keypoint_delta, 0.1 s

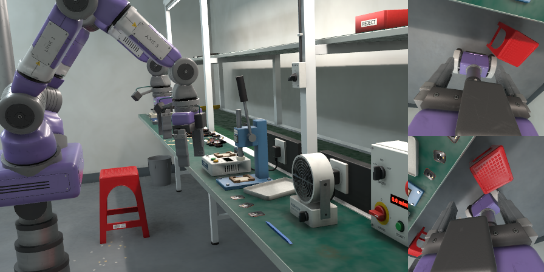R -47 233 1111, 3 100 2, -37 3 -93, 94. L -143 212 1422, 0 100 0, 24 0 -97, 94. Camera 397, -1 16 99, 100 6 0

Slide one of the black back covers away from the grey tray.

R513524518518498495485502511 L500500500
